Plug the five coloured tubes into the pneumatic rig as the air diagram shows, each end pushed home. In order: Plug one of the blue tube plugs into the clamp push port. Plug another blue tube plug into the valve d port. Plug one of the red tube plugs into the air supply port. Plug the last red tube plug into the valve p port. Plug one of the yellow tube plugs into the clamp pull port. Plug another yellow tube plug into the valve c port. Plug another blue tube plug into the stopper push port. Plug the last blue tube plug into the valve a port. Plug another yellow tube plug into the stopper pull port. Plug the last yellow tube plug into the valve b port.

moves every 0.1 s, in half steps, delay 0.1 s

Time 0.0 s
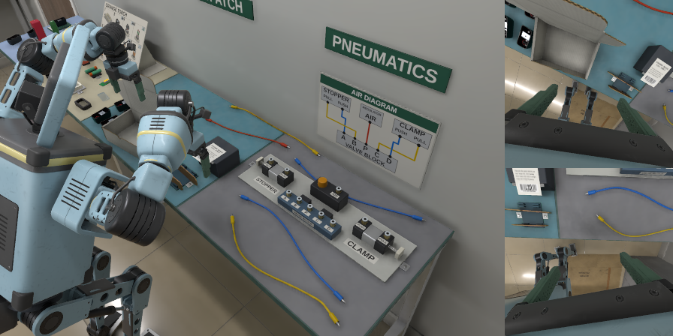C543 R439695455500600501585500448110e426658380 L376691548500600500585500447110e303656562

hold
B501499500
B502497499
B504493497
B507490496
B509486495
B511483493
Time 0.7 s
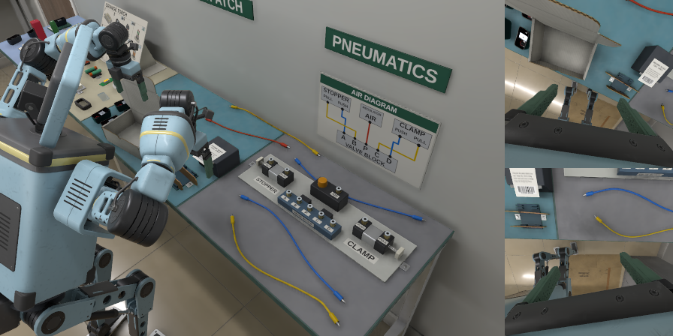C543 R442695454500600501585500447110e429658380 L379690547500600501584500446110e307656562

B513480492
B515477491
B516474490
B518472489
B519470488
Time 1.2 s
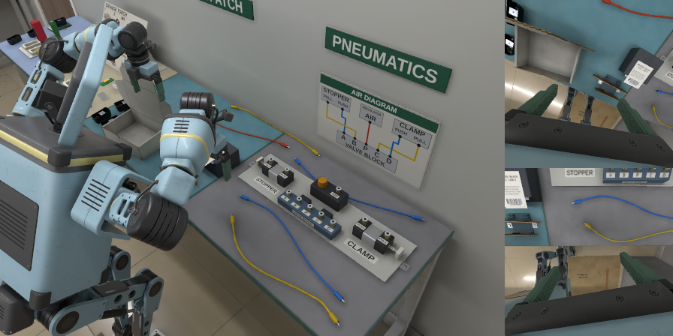C543 R458695450500600501583500444110e443658375 L398691545500600500583500444110e329656562

B521467487
B522465487
B523464486
B524463486
B524462485
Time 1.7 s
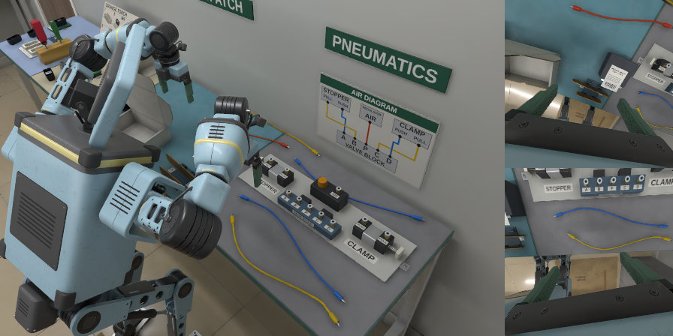C543 R479695443500600501580501440110e462658369 L425691541500600501580500439110e357656562

B525461485
B525460484
B525460484
B525460485
B525461485
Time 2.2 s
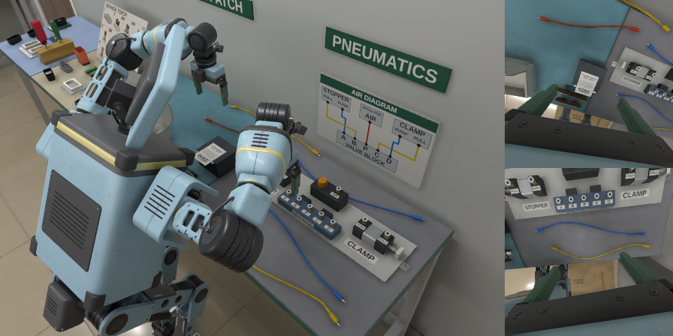C543 R504695433500600501577501436110e482658360 L455691535500600501576500435110e389656559

B524462485
B524463485
B523464486
B522466487
B520468488
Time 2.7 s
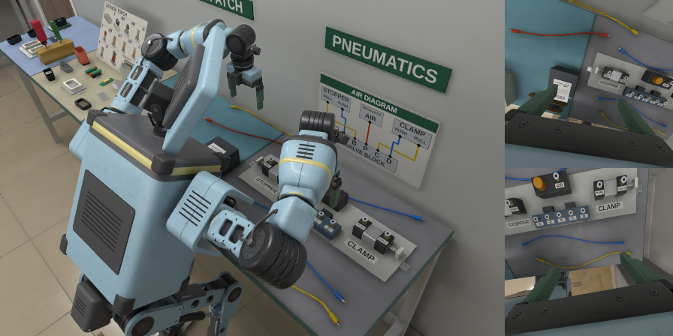C543 R527695423500600501573501432110e501658352 L484691527500600501572500431110e418656555

B519470488
B518472489
B516475490
B514478492
B512481493
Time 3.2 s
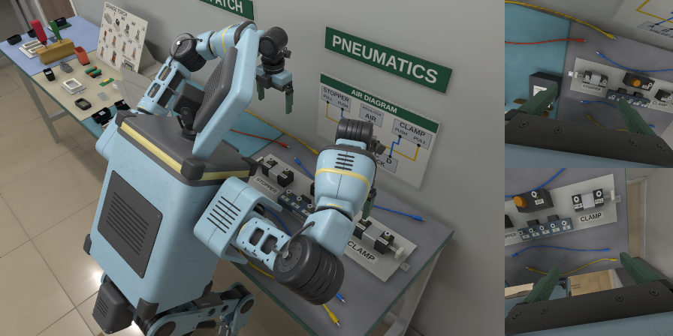C543 R544695414500600501570501429110e514658345 L505691520500600501569501428110e439656551

B510484494
B508487495
B507490496
B505494497
hold
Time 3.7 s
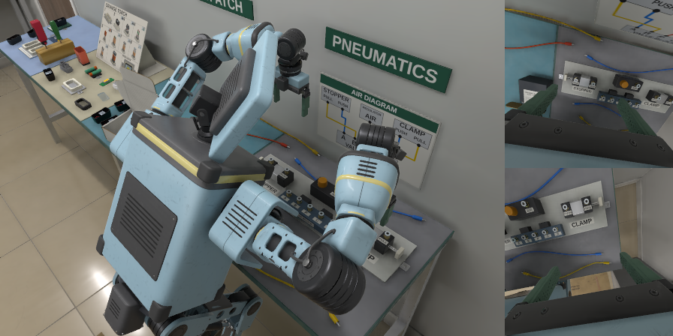C543 R552695410500600501569501427110e520658341 L515691516500600501568501427110e449656549

hold
hold
hold
hold
hold
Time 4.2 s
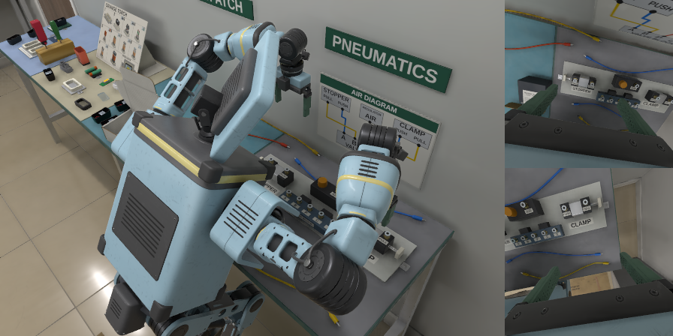C543 R552695410500600501569500427110e520658341 L515691516500600501568500427110e449656549

hold
hold
hold
R503504500503498500500
R506508501507494502500
R508510501511492504500
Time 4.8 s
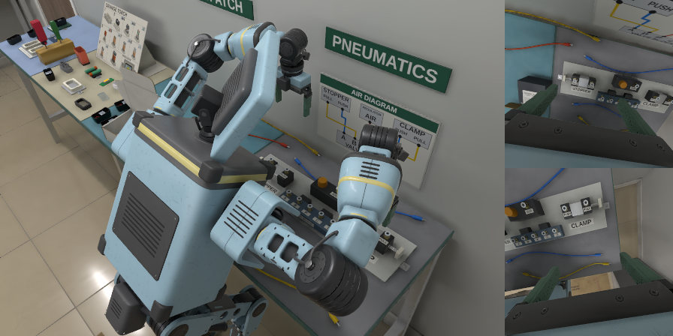C543 R552696410499600503570503429110e521660340 L515691516500600501568500427110e449656549

R514514502514490505500
R518520507518486507500e518538487
R518524511520482507500e523546488
R519528516523478508500
R520530523525474506500
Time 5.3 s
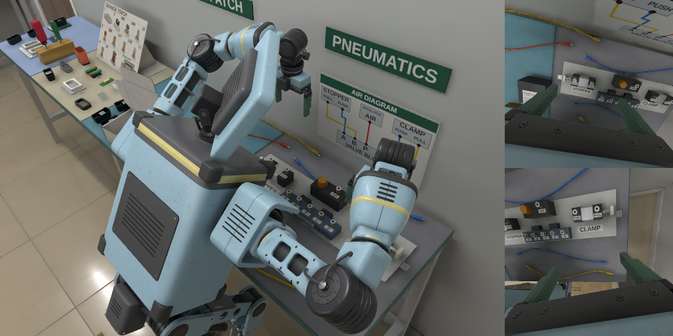C543 R556700412493598518578517439110e525668338 L515691516500600501568500427110e449656549

R521534532526470505500e543568500
R521536542528466504500e550576507
R519536551528462504500e556574518
R515534559527458502500e559568528
R512532569526454498500e562562539
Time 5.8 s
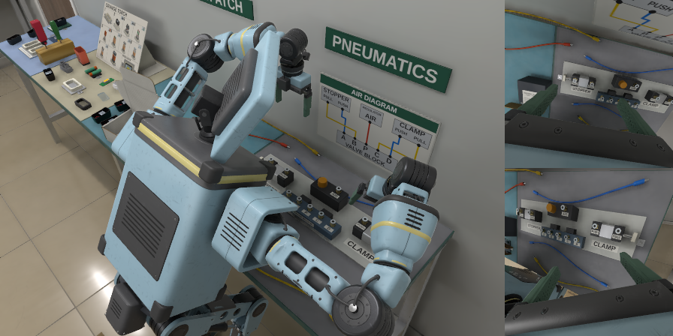C543 R562710424478589539592533477110e540690340 L515691516500600501568500427110e449656549

R508528574524452495500e565554549
R503524580520450493500e566548561
R497520582516450491500e563534570 Le502498499
R493518583513448488500e560520573
R488510587511444482500e559506585
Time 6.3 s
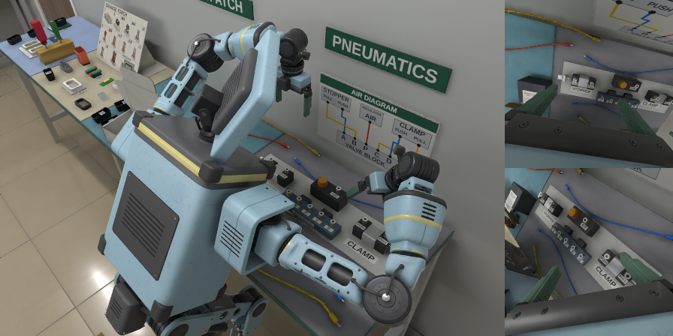C543 R562717445465584541593526526110e557701357 L515691516500600501568501427110e449656549

R485506584506446478500e554492592
R484504575502450479500e545484589
R483500570499450476500e537468585
R484498565498452474500e527458582 Le500498500
R483494558495454474500e518454577
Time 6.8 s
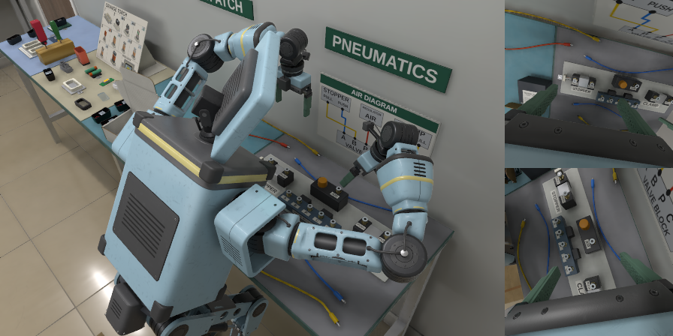C543 R558717465468591525573507568110e568695381 L515690516500600501568500427110e449656549

R487494552492458473500e512450576
R491492544492462473500e505448566
R493490538491466474500e499448558
R496490531492470476500e494450552
R498488527490474477500e491452544
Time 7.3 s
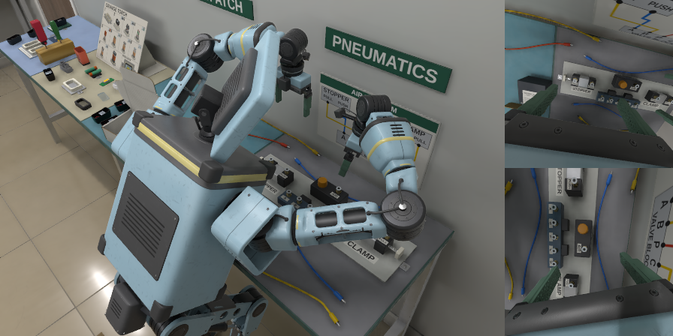C543 R555715477485598508545499589110e569682398 L515691516500600501568500427110e449656549

R498488521492478479500e491460537
R499490516492482483500e489462528
R501492512493488488500e490470520
R502494509496492491500e492478516
R501496504498494494500
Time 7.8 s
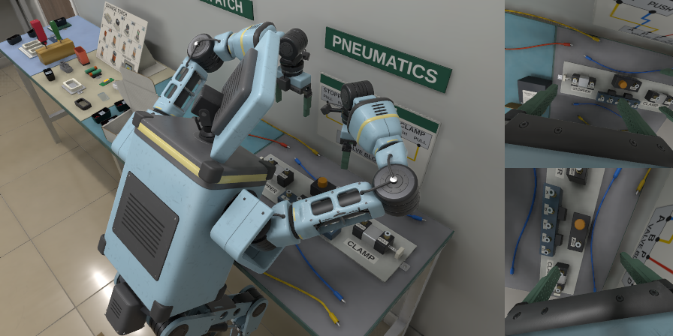C543 R555713481499600500531500595110e567673406 L515691516500600501568500427110e449656549

R501498502
hold
hold
R506504498498500494460 L507520500500500500460
R516508491496500488460 L514544499500502500460
R534518482494500482460 L520562500498506501460
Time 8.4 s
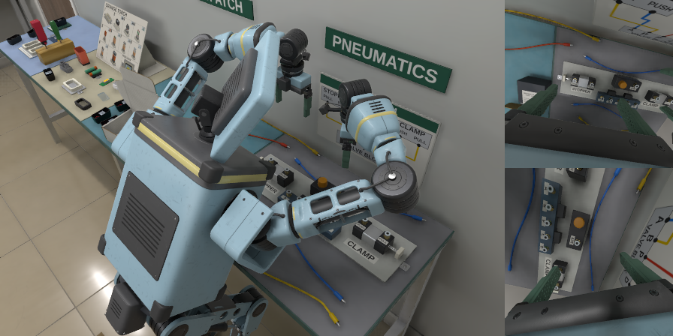C543 R556713481501600500530500596103e567672406 L516692516500600501568500427104e449657549

R552528473493500478460 L520568500497512502460
R560534467492500476460 L517560500496524505460
R562538466492500476468e502508473 L513546500496532505466
R562538466493500478500 L510534500496534505500
R563538467493500478500 L507532500495534506500e516522498
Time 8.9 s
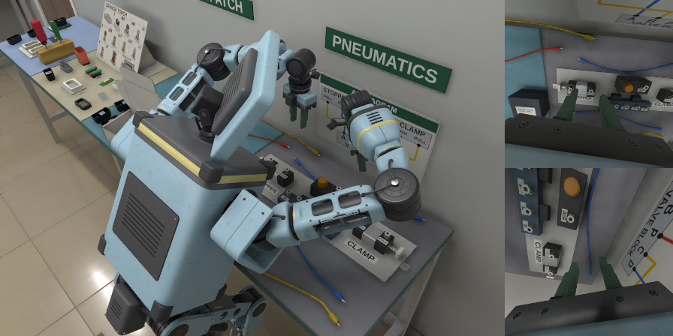C543 R571722473523597493529500596028e567675400 L521709516496600498552500415027e456668551

R563540467493500478500 L507530500496534508500e516520495
R562542469494500479500 L508530501498536507500e518520494
R559542468494500479500 L507530502498536507500
R557544469494500479500 L506530501499534508500
R556548471493500480500 L506528501499534508500
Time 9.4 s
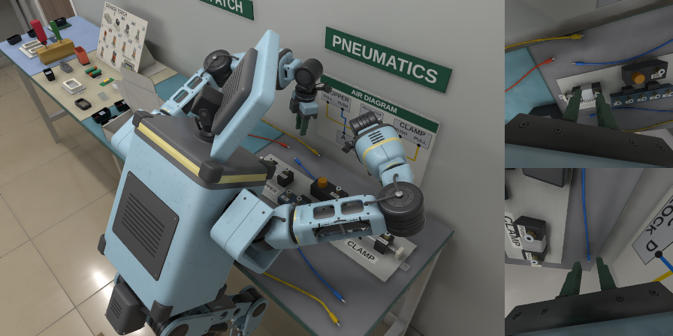C543 R587733464541590487529500596028e569681394 L523717517488599497521500402027e461674549

R554550472493502480500 L506528501499534508500
R551554474494500479500 L506528501499536508500
R544554479496500481500 L506528501500536507500
R532548486496500485500 L506528501503534508500
R518536491497500490500 L504528502503534508500e517506482
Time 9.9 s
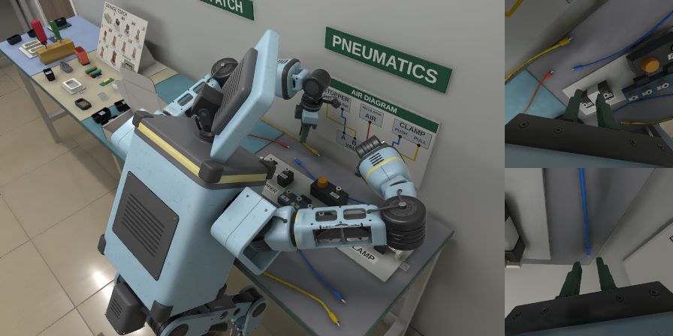C543 R600747458556581482530500595028e570688392 L524724517480598502489500401027e466679546

R508520497e501502504 L504528502500534507500e512498483
L504528502500534507500e513492480
L504528502503534508500
L504528502505536506500
L504530502505536506500
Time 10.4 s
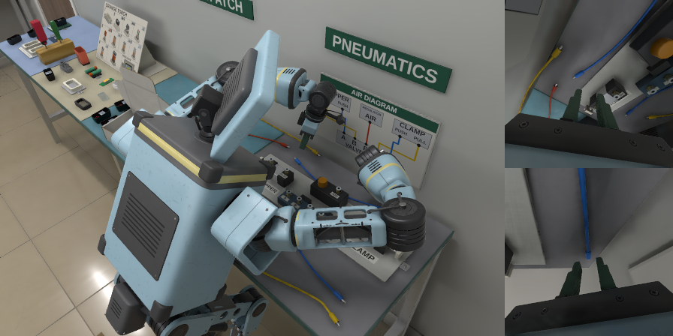C543 R602751457559579482530500595028e570688393 L525732517475596512458500409027e469680541

L504530502505534506500
L502530503505534506500
L502532503505534506500
L502534503505536506500
L502534503506536505500e508508491
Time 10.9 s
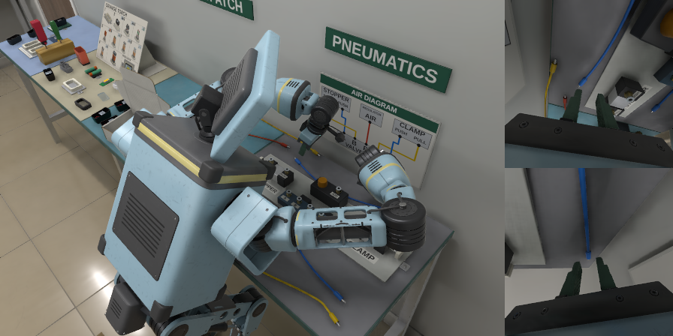C543 R602751457559579482530500595028e570688392 L526740518475594524431500428027e472684539

L502538503506534505500e507508492
L502540503508534504500
L500536503505528504500
L500528503504520502500
L500514503
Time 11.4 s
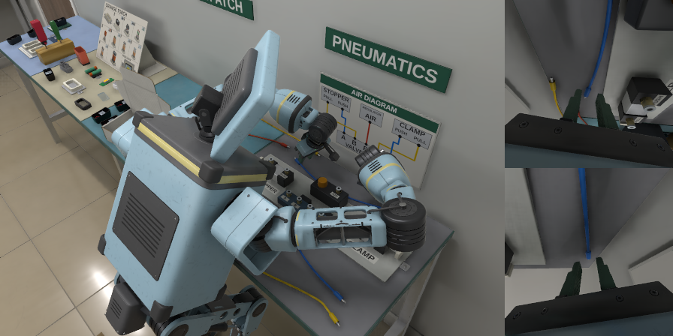C543 R602751457559579482530500595028e570688392 L527750519480591536413500451027e473687538

hold
L500500500500500500500
hold
R504502499 L497502502
R521512492 L488504517
R538524484 L478508534
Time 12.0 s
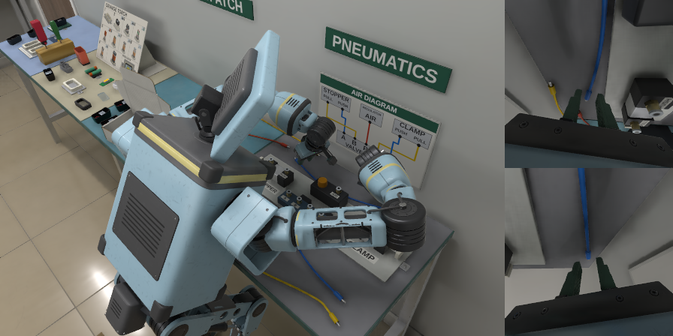C543 R604752456559579482530500595028e570689392 L526752521480591538411500454027e473687540

R539530485 L479518536
R532530489 L484528529
R518530494 L490530517
R508526497 L495526506e498506504
R503518500 L500518500
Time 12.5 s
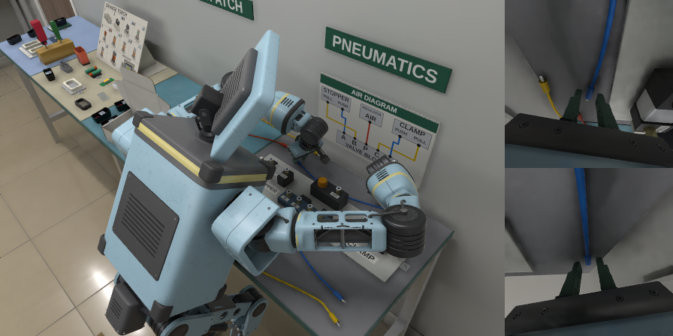C543 R611760454559579482530500595028e570693391 L522758527480591537412500453027e469690545

R500512500 L502510499
hold
hold
hold
R500506500498500501472 L500502500500500500473
hold
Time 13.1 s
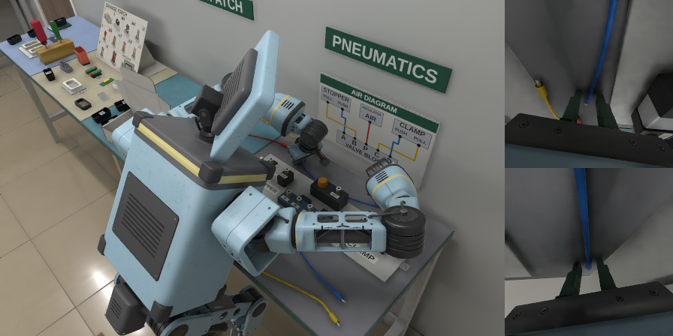C543 R611761454559578482530499595025e571693391 L522759527480591538412500453027e470690545

hold
hold
hold
hold
hold
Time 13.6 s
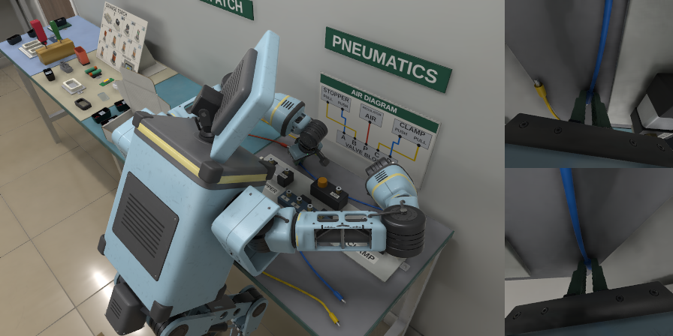C543 R611761454560578482530499596011e571693392 L522759527480591537412500453011e470690545

hold
R496498495499500506500 L504490499498500497500
R494484495502500513500 L509470496491498494500
R489466496506500521500 L521450482483494490500
R481452494510500527500e491478472 L539436463475490486500
R474450492510500533500 L553436447472488483500
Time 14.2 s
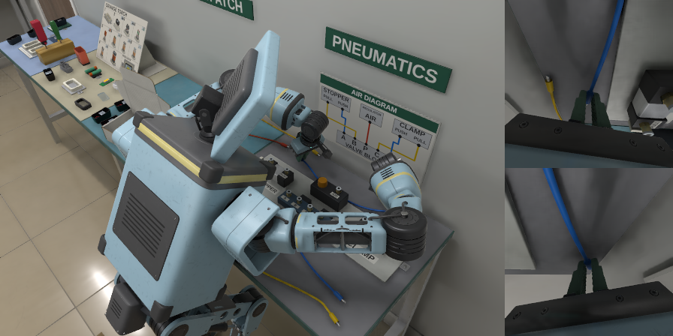C543 R608754453548586485529500596011e569691387 L527750523485596526414500450011e468687546

R470454493510500533500 L562442436471488482500
R466462491510502533500 L564452429470488480500e520492470
R464464489511500534500 L563458427470488480500
R463466491511500534500 L561464424472488479500
R463468491510500533500 L555468423472488479500
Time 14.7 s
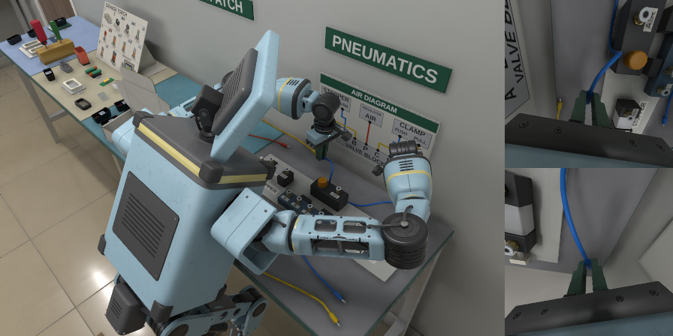C543 R599743451520598494529500596011e567688380 L543737504501600498420500440011e473686538

R463472491510500533500 L548472424470488477500
R460474490511500534500e497502490 L541474424472488476500e505504494
R460474490511500534500e494498485 L531478424473488478500e501500502
R459476489510500533500 L523478425475488476500
R460480490510500533500 L515482426474488475500
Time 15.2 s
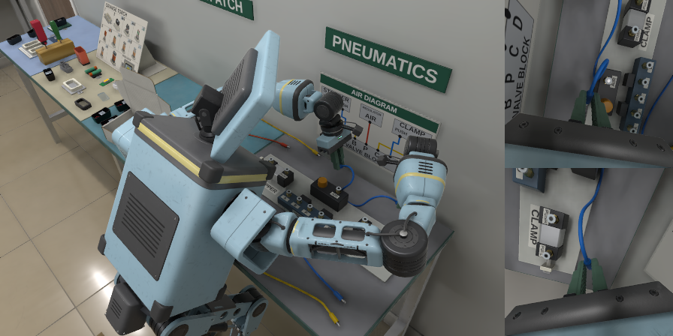C543 R589736448489599504530500596011e565688375 L553730484524594475427500432011e475688536

R460482490511500534500 L506486428474488475500
R460484490511498534500 L497490430475488474500
R460484490510498533500 L489492428475488474500
R460488490510500533500 L480496430475490474500
R460490490508500534500 L475500434478490474500
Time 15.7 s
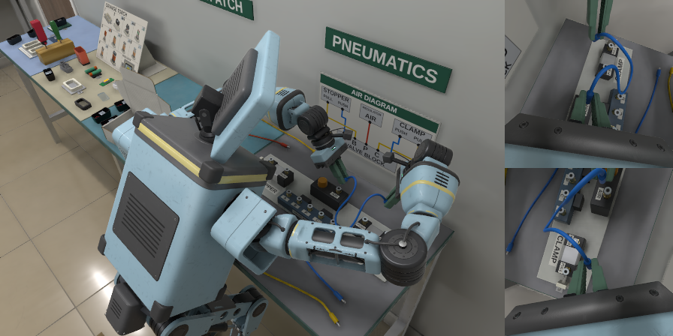C543 R578731445459591513529499596011e564691371 L552728464549577459435501424011e472692542

R461494492509500536500 L470504437478488474500
R462498493511500534500 L466512438478488474500
R464504492510500533500 L465520441477488472500
R465510494510500533500e495512486 L469526446478488471500
R472516496509500528500e498512491 L480530457482490473500
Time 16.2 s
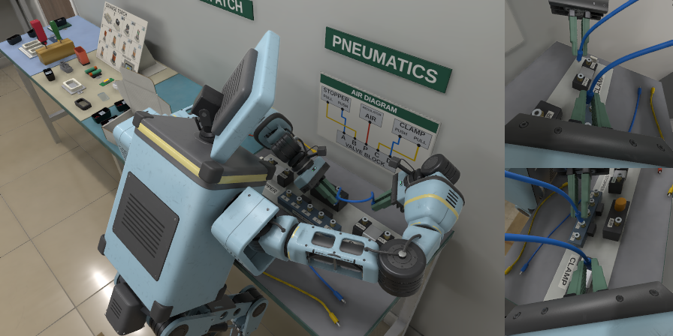C543 R568731443434572520529500596011e563695368 L543732448570553452444500417011e472705544

R480520500507500522500e499512496 L492530473487492480500
R488518501504500515500e500508500 L500526487492494486500
hold
hold
hold
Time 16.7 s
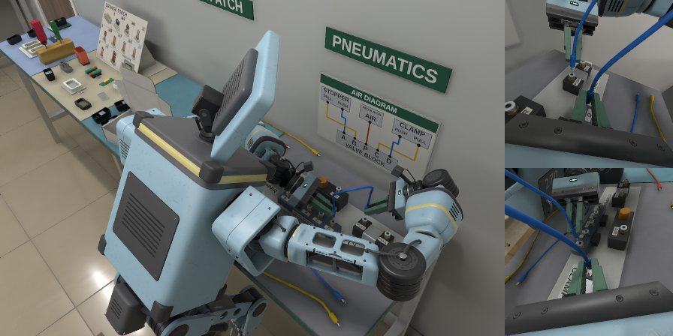C543 R565735443426563522529500596011e563697367 L542737444577541452447500415011e471718542

hold
hold
R502508499 L504510502
R502516499501500502500 L506518505
R502518499 L505520504e497508500
R500516500 L503516500e499506498
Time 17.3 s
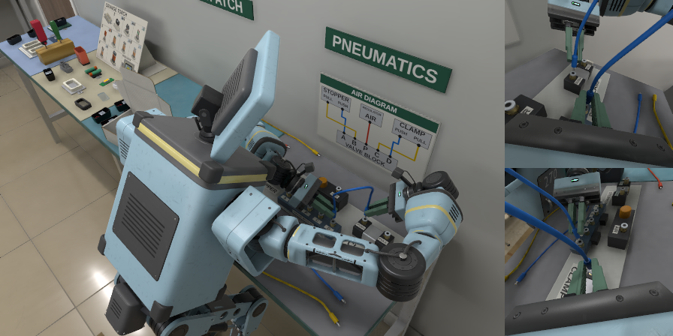C543 R565737443425562523529500596011e563698367 L543740445577542452447500415011e471720542

R500514500 L500514500e499508498
R500514500 L500514500e499510498
R500514500 L500514500e497510500
R500516500 L500518500e498512497
R500522500 L503528500e498516497
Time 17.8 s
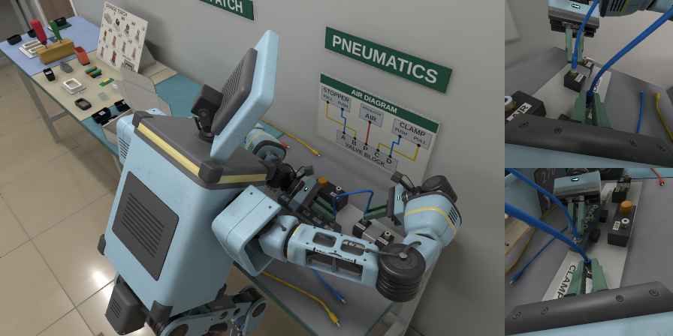C543 R565741443425562523529500596011e563698368 L543742445578541452447501415011e470722542

R500528500 L503534500e498518497
R500532500 L503538500e498518494
R500532500497500500500 L503542500e498516494
R500534500 Le501508494
L504536499
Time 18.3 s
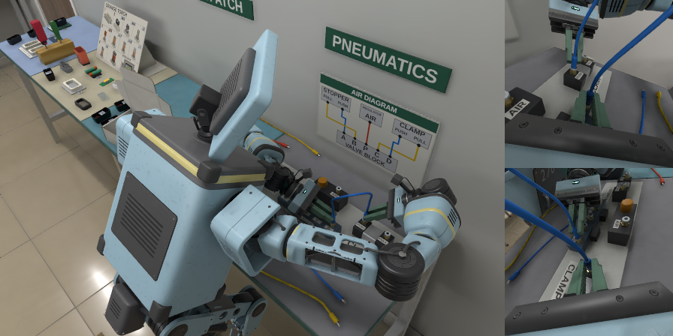C543 R565742443425561523529499596011e564699368 L543744445579538452447502415011e469725541

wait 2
R500522500 L504524499
R500510500 L506512501
R500504500 L504504499
R500500500 L503500500
hold
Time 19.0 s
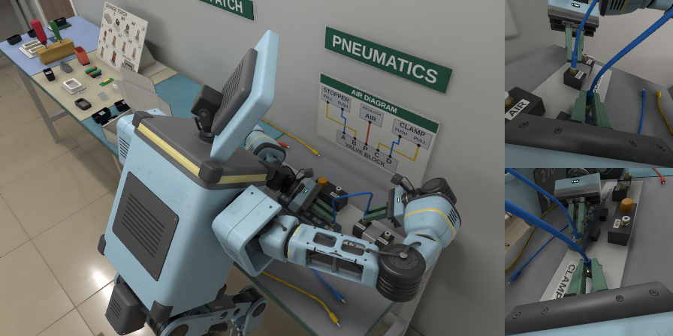C543 R565742443425562523529500596011e563699368 L543744445577541452447500415011e470723541

R500502500500500500516 L503502500502500499516
R502502499500500500500
hold
hold
R503498500 L498496501
